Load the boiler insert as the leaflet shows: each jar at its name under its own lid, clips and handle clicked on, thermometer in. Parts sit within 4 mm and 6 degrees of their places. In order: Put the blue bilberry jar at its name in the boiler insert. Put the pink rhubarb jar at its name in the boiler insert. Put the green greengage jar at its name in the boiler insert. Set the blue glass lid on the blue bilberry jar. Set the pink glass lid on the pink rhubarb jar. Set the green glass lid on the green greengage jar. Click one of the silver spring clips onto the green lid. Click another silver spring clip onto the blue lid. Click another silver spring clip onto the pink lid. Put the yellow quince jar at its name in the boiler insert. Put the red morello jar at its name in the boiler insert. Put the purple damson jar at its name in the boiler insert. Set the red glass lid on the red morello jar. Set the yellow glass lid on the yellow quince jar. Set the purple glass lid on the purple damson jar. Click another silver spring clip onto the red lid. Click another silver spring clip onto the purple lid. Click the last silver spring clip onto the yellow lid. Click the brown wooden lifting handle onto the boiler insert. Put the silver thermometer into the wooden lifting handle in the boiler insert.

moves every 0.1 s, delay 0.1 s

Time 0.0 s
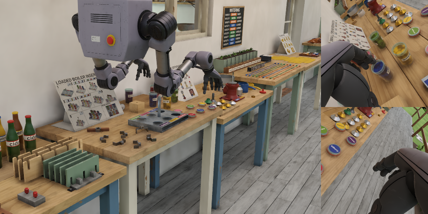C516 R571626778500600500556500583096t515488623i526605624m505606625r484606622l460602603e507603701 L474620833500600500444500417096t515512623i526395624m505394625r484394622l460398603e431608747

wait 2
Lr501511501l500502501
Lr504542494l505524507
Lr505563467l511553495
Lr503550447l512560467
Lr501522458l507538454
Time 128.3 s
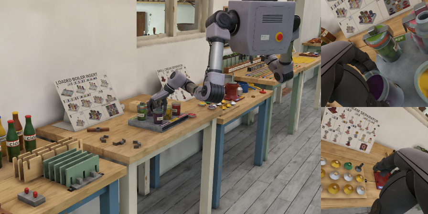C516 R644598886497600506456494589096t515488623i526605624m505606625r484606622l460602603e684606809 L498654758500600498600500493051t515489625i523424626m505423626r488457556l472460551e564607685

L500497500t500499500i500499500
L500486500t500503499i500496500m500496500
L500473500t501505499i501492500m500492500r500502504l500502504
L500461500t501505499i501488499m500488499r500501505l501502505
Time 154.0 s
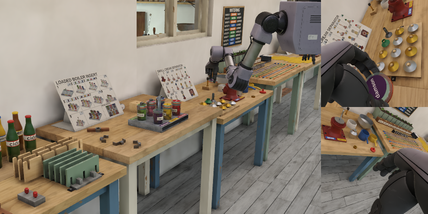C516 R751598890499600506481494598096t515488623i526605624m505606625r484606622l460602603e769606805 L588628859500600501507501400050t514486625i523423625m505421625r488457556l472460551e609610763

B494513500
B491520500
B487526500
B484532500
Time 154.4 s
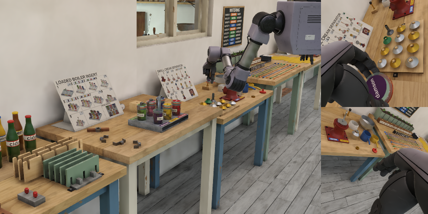C516 R745598886499600506481494598096t515488623i526605624m505606625r484606622l460602603e765606802 L582628855500600501507501400050t514486625i523423625m505421625r488457556l472460551e604610760

Lt510439469i497532490m500532488 B482538500
L499499500t509445476i498528492m500528490r500499499l500499499 B480543501
Lt508451482i498524494m500524492 B478547501
B475552500
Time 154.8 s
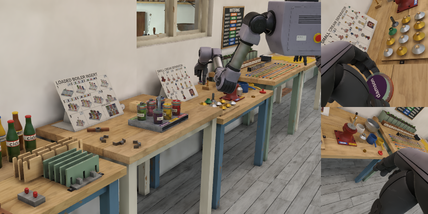C516 R727598873499600506480494598096t515488623i526605624m505606625r484606622l460602603e745606787 L564628842500600501507501400050t517486625i523422625m505421625r488456555l472459550e585610745

Lt505451482r500500501 B473556500
B471560500
B471562500
B470563500
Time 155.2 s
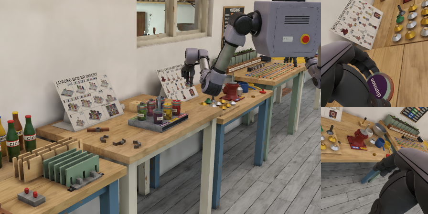C516 R707598858499600506481494598096t515488623i526605624m505606625r484606622l460602603e729606775 L544628827500600500507500400050t517486625i523422625m505421625r488456556l472459550e568610733

Lt503452482l500501501 B470563501
B469563501
B469564500
B470563500
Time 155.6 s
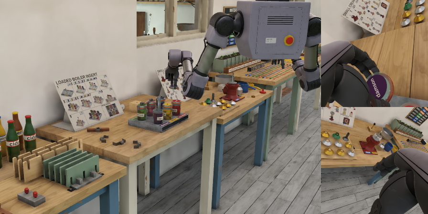C516 R682598839499600506480494598096t515488623i526605624m505606625r484606622l460602603e704606756 L519628808500600500507501400050t516486625i523422625m505421625r488456556l472460551e543610714

B471561500
B472558500
B473556500
B476551501
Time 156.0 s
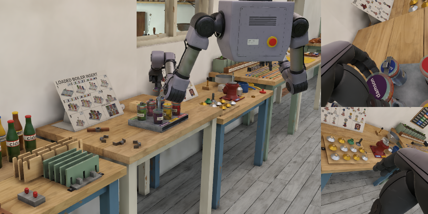C516 R658598821499600506480494598096t515488623i526605624m505606625r484606622l460602603e680606738 L495628790500600500507500400050t516486625i523422625m505421625r488456556l472460551e519610696

B478547500
B480541500
B482536500
B485531500
